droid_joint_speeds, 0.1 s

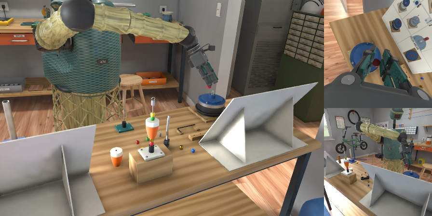R joints 111 6 77 103 75 57 65, 679 317 187, 45 37 -81, 65 -76 1, 21. Torso joints 555. Camera 1502 -578 613, -72 54 -44, 58 81 5

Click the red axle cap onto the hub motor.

[-0.10, -0.19, 0.05, -0.17, -0.05, -0.03, -0.13, 1.00, -0.004]
